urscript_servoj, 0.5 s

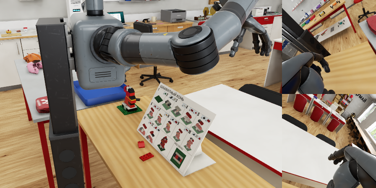R joints 61 85 -34 105 -100 80 -144, 553 -243 533, 1 0 -100, 100 0 1, 96, tips 17 -13 122, 29 106 123, 6 107 125, -18 107 121. L joints 31 107 -85 103 -57 68 21, 225 435 181, 0 0 -100, 80 60 0, 26, tips 17 -18 108, 27 -76 110, 6 -44 75, -13 -40 67. Torso joints 769. Base. Camera -75 -977 760, 27 87 -40, 96 -30 0
servoj([1.0641, 1.4882, -0.5919, 1.8378, -1.7420, 1.3994, -2.5203]) # right
rq_move(0) # right
set_thumb([0.017, -0.013, 0.122]) # right
set_index([0.029, 0.106, 0.123]) # right
set_middle([0.006, 0.107, 0.125]) # right
set_ring([-0.018, 0.107, 0.121]) # right
servoj([0.5451, 1.8713, -1.4813, 1.8011, -0.9930, 1.1936, 0.3673]) # left
rq_move(187) # left
set_thumb([0.017, -0.018, 0.108]) # left
set_index([0.027, -0.076, 0.110]) # left
set_middle([0.006, -0.044, 0.075]) # left
set_ring([-0.013, -0.040, 0.067]) # left
set_torso([0.769])
set_base([0.000, 0.000, 0.0000])

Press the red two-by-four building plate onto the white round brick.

servoj([0.3955, 1.8595, -1.5690, 2.0971, -0.7116, 0.6073, 0.7388]) # left
rq_move(215) # left
set_thumb([0.017, -0.023, 0.107]) # left
set_index([0.026, -0.066, 0.109]) # left
set_base([0.000, 0.000, -0.0004])
